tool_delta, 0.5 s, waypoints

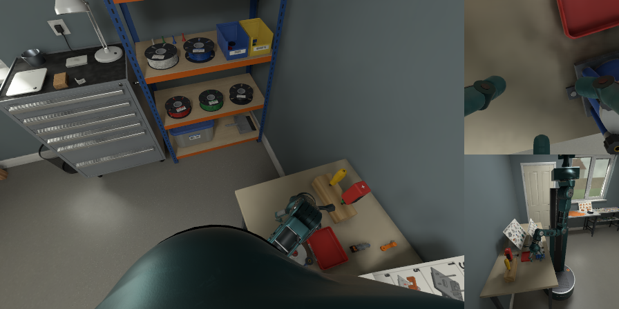R 224 766 233, 0 100 0, -50 0 -86, 78, tips 0 -48 152, 40 23 152, -41 24 153. Base. Camera 861, 0 83 56, 100 0 0

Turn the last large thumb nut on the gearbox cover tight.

R504542500500500500501t500500500i502500500m500500500 B500500500
